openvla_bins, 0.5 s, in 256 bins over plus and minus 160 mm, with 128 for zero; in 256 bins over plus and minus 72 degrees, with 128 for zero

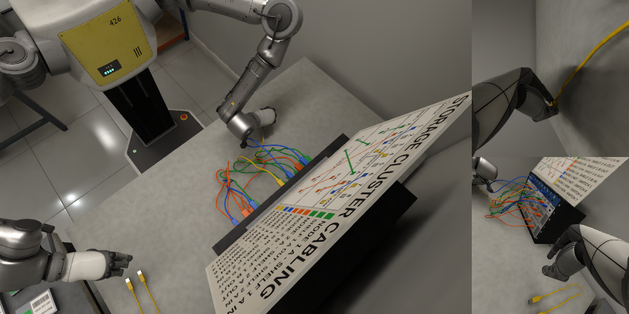R -320 286 694, 26 33 91, 97 -5 -25, 8, tips 16 34 134, 17 68 135, 7 47 80, -11 43 71. L 112 -181 1049, -8 -38 92, -99 12 -4, 0, tips 16 -38 135, 17 -61 136, 7 -47 71, -11 -44 63. Base. Camera 941, -1 -38 -93

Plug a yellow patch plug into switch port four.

128 128 128 128 128 128 20 128 128 128 128 128 128 128 128 128 128 128 128 127 126 124 128 128 128 0 129 125 127 128 130 128 128 127 126 128 127 127 128 128 128
